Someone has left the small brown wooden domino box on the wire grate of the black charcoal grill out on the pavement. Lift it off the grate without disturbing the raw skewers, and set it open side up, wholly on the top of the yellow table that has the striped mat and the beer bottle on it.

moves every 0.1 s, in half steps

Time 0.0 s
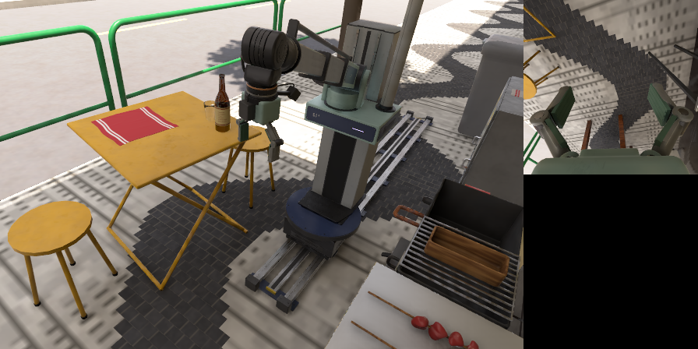C535 R501601415499600500564501423096e512553436

hold
R514502498
R536506496498502500500
R568510493495508497500
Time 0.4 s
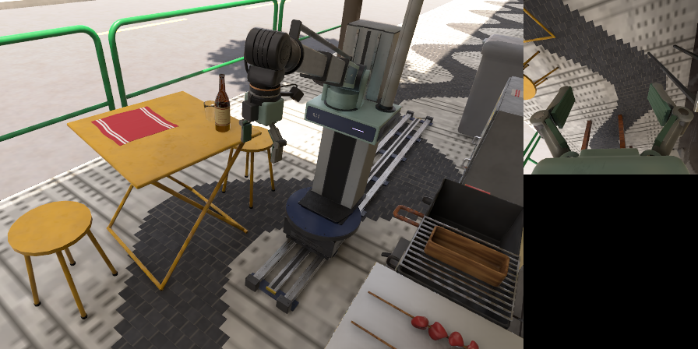C535 R504602415499600500564500423096e514553436

R596516490489516496500
R611518488484524490500
R619518484480532487500
R619518486481538485500
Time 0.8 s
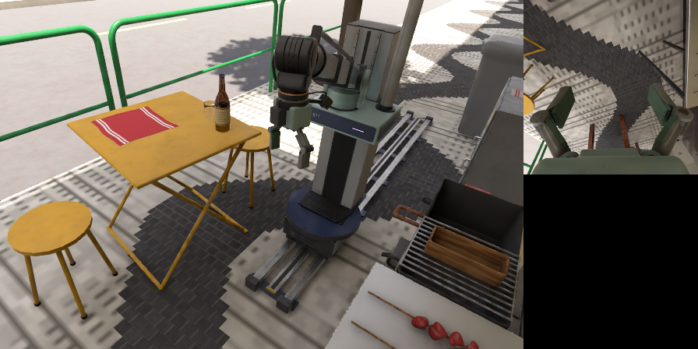C535 R521604413503600491553491416096e527556439

R621518484481540483500
R621520486485542480500
R623520486486542478500
R625520485490544477500
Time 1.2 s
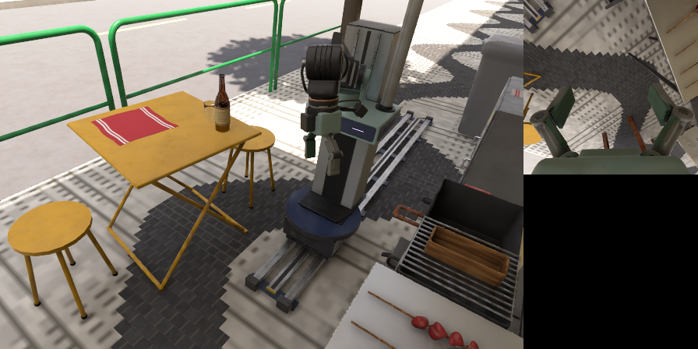C535 R541608411510598481531479407096e541560443

R627518485494544477500
R629520485498544476500
R629520485500544476500
R629522485502544477500
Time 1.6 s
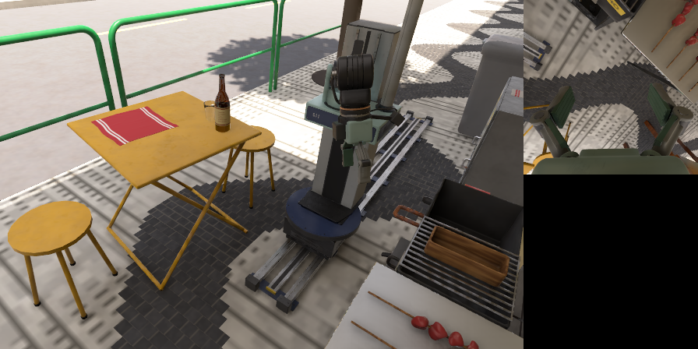C535 R561611409517596477504476403096e555564445

R629524485505544479500
R631526484509544478500
R629530483511544478500
R629534481511544480500
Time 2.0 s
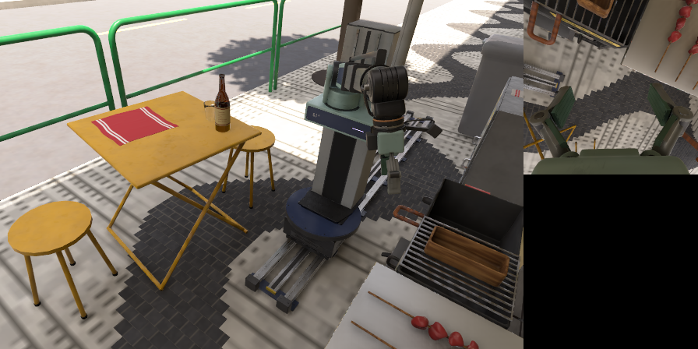C535 R582615406522594476478481404096e571568444

R628536479513542482500
R626540477515542481500
R623544474515542483500
R621552472516540485500
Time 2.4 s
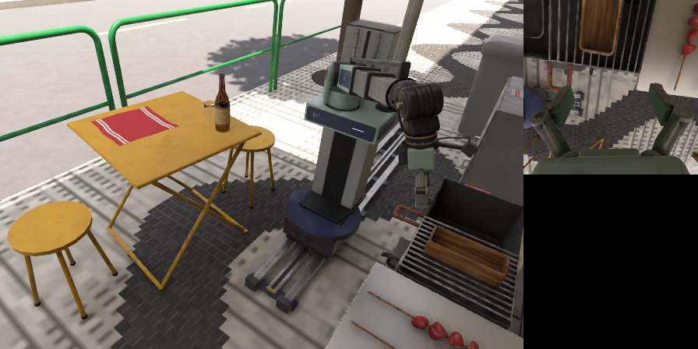C535 R602622402526594478455492411096e587574440

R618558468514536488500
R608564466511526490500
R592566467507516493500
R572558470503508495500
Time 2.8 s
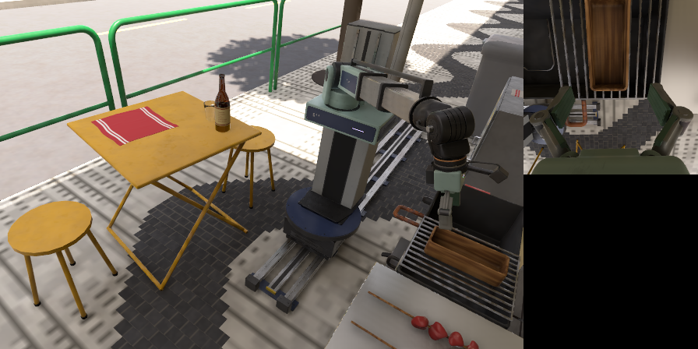C535 R619631397527594480442499418096e601582434

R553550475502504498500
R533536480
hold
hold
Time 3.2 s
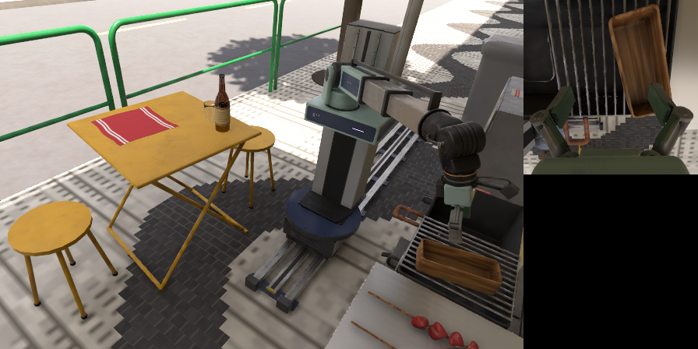C535 R625637394528594480441500419096e607588430

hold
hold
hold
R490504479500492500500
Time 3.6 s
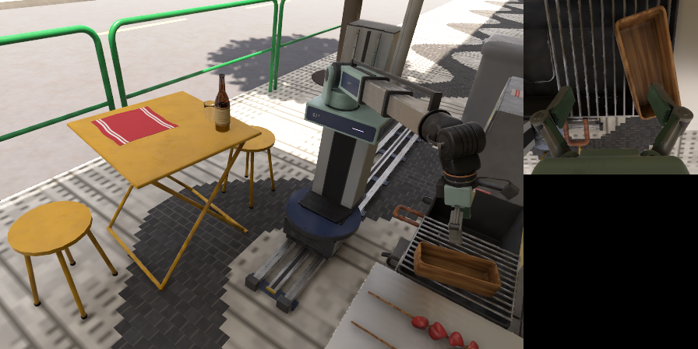C535 R625637394528594480441500419096e607588430

R483508458500484500500
R475512437500474498500
R474516431500468498500
R477524433500466498500
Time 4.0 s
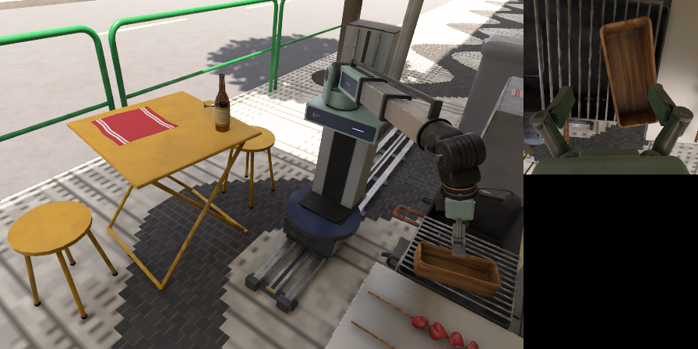C535 R621639385531594484453500412096e603589421

R480532440498468498500
R489542457500476498500
R497546472
R504546485500494500500
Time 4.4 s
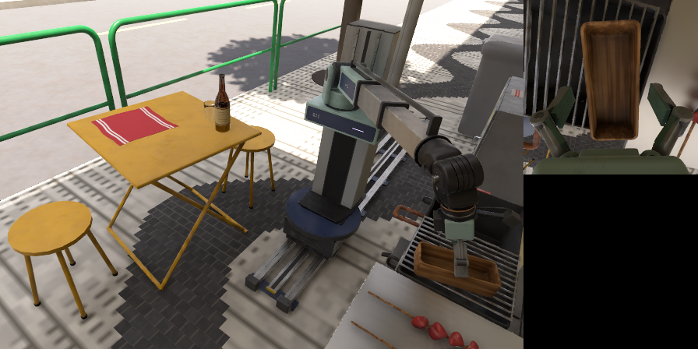C535 R619645378534593488465500406096e600595410

R507546493
R508540497
R506532497
R504526497
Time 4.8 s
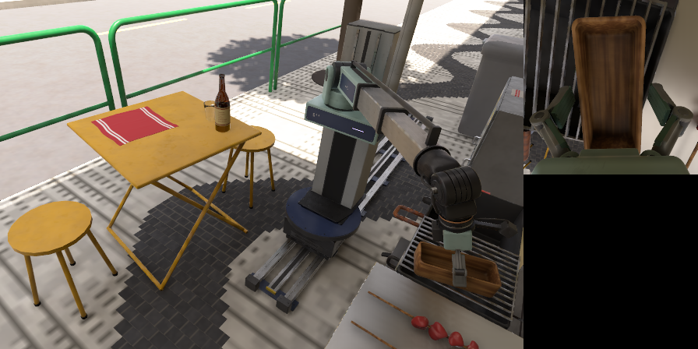C535 R620652377533593488465500406096e601600409

R504520497
R502514500
hold
hold
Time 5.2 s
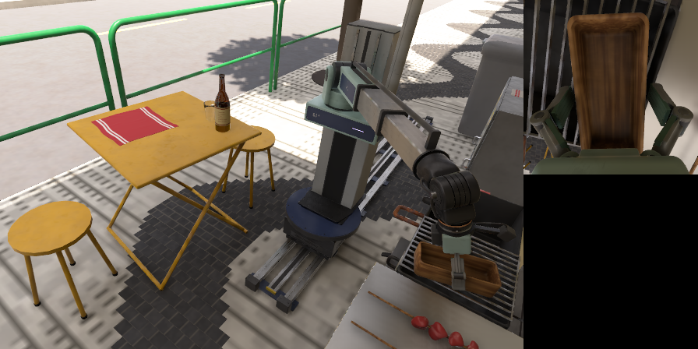C535 R621654377533593488465500406096e601603409

hold
R500500500500500500460
R500500500500500500460
R500500500500500500460
R500500500500500500460
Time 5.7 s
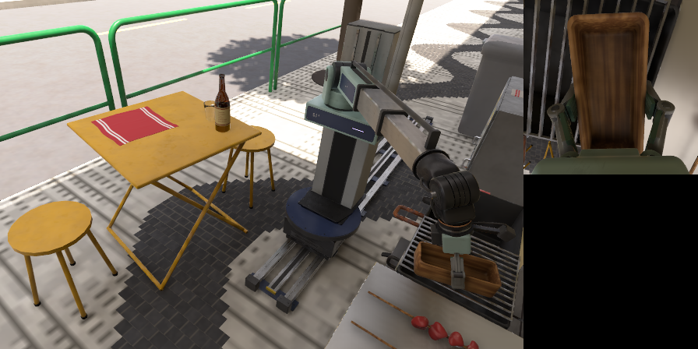C535 R621654377533593488465500406074e601603409

R500496500500500500490
R500480500500500500490
R500458500500500500490
R495426505
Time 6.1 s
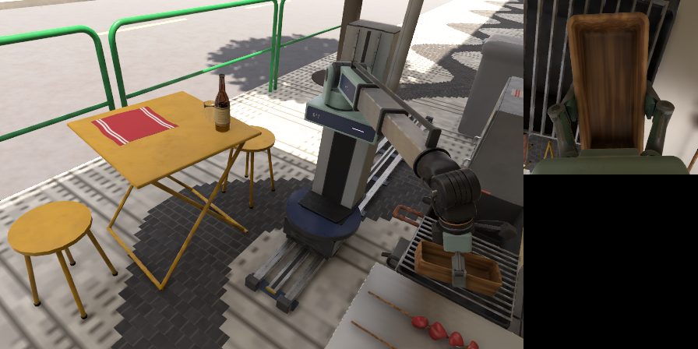C535 R621651377533593488465500406074e601601409

R486404512
R462394531
R439400551500504500500
R414424569500508500500
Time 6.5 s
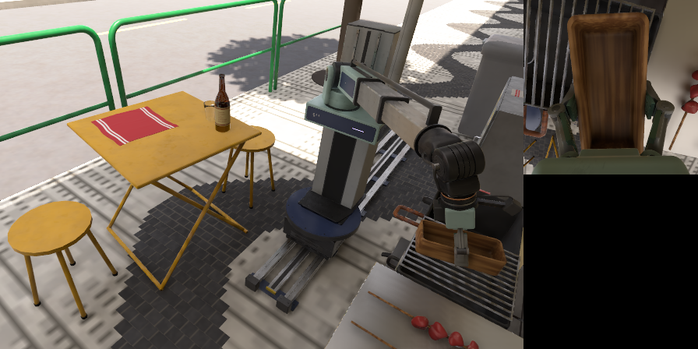C535 R617638380533594488465500406074e597587413

R398450582500512500500
R389476589500518500500
R387494592502522500500
R388506594502528500500
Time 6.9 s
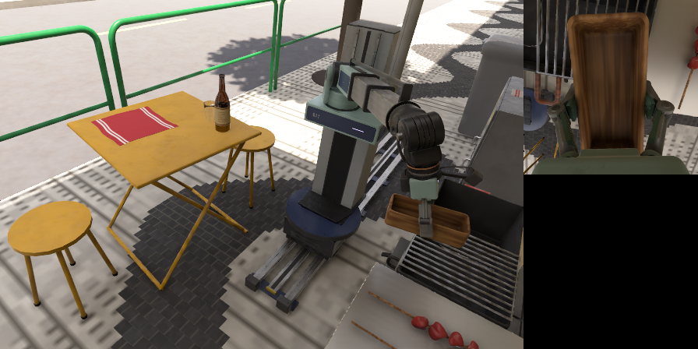C535 R599630394532593485457500410074e583582427

R385512592502534500500
R383516592500538500500
R383518592500540500500
R384518594500542500500
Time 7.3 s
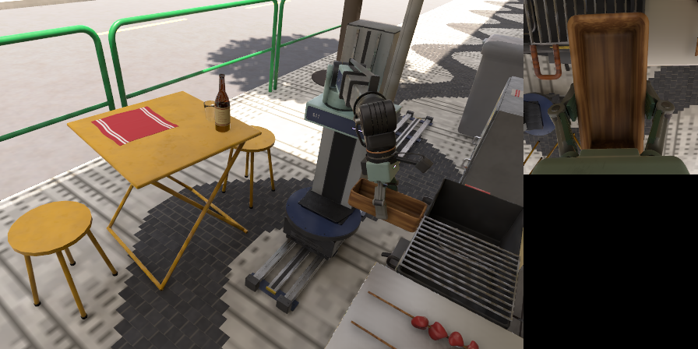C535 R581632409529593479440501420074e568585445

R386518594500542500500
R386518594500542502500
R386518594502542502500
R383518592502542502500
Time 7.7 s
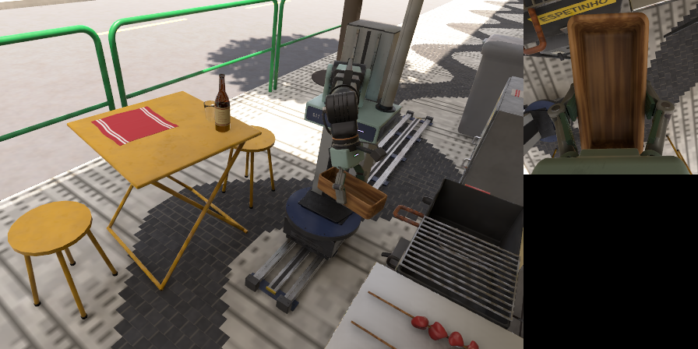C535 R562635424523593473423501436074e556587462

R383516592500542500500
R383518592500542500500
R386518594500542500500
R386518594500544502500
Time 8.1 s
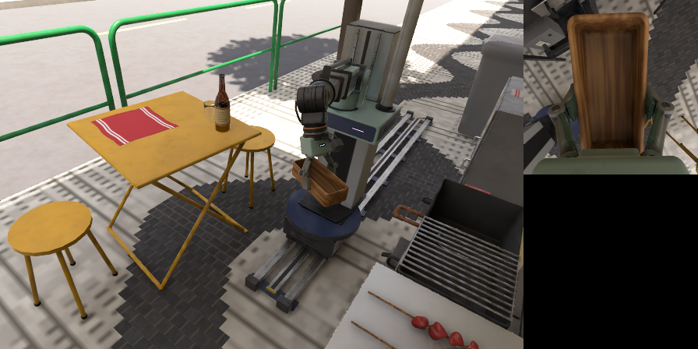C535 R544638438517593468410501456074e543590479

R384516594500544502500
R384516594500542502500
R384516594500542502500
R384518594500542502500
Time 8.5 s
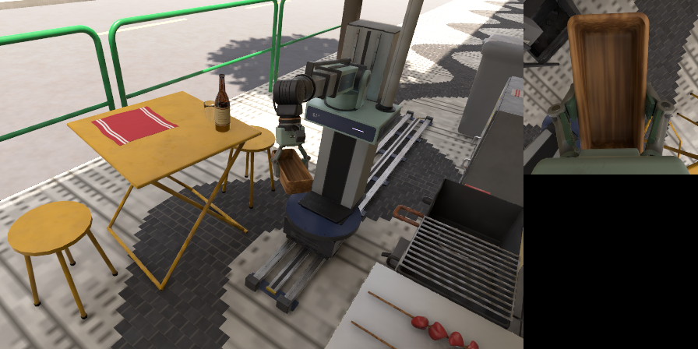C535 R525641453509593465402501478074e532593494

R384518594500544502500
R384518594502544502500
R384518594502542502500
R384518594500542502500
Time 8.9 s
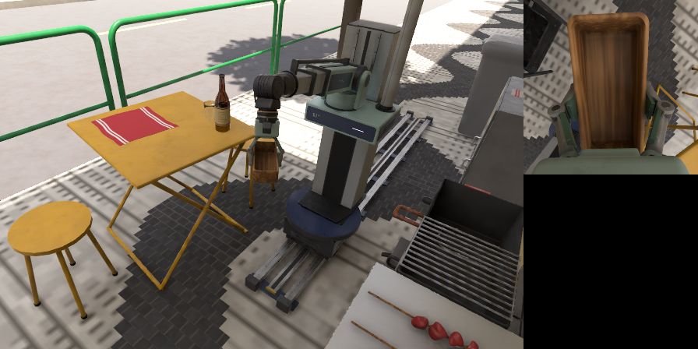C535 R506644467500593464400500502074e521595507

R384518594500542502500
R384518594500544502500
R384516594500544502500
R386516594502542500500
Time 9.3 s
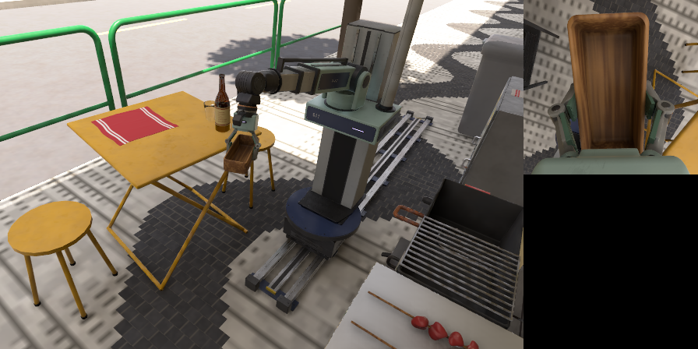C535 R488647482491593465403500525074e510598519

R386516594502542500500
R384518594502542502500
R384518594500542502500
R386518596500542502500
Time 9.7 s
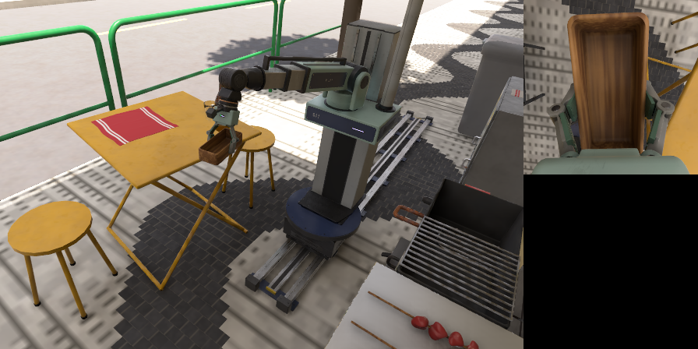C535 R469649497483594469411500546074e498600530

R386516596500544502500
R384516596500544502500
R384516594502542500500
R384518594502542500500
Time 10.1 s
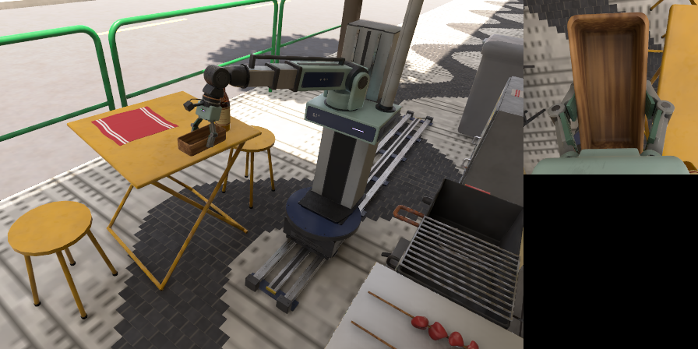C535 R451652512476593473425500566074e485602540

R384518594502542500500
R386518596500542500500
R386516596500542502500
R386516596500542502500
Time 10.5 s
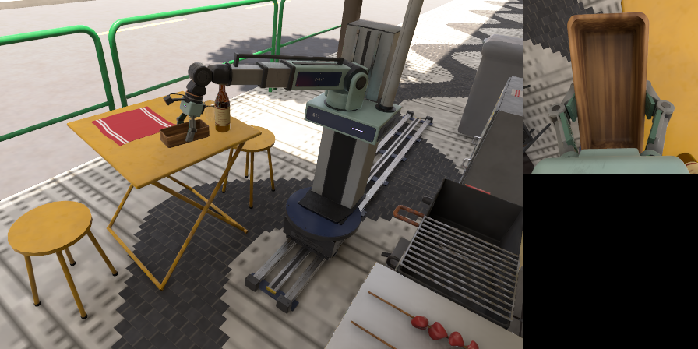C535 R432655527471594480442500581074e471605549

R386518594500542502500
R386524594500540500500
R386530594500538500500
R389540591500532500500
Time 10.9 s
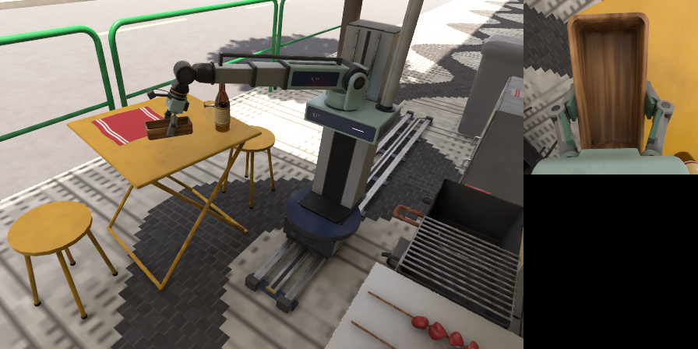C535 R414659542467594486462500592074e456608558

R393552589500528500500
R402570583500522500500
R413588573500518500500
R431600558
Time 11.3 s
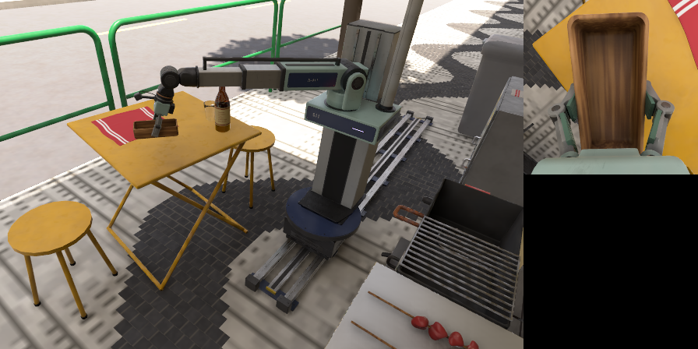C535 R397669555466594491475500597074e441616567

R450606543
R468602528
R482592515500502500500
R493574505
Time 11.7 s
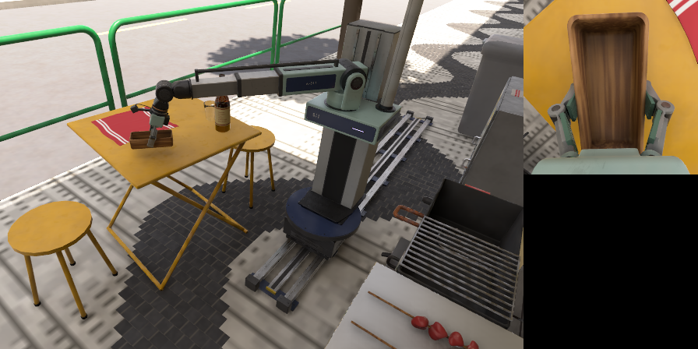C535 R390685560466594492477500597074e434631571

R498556502
R500534502
hold
hold
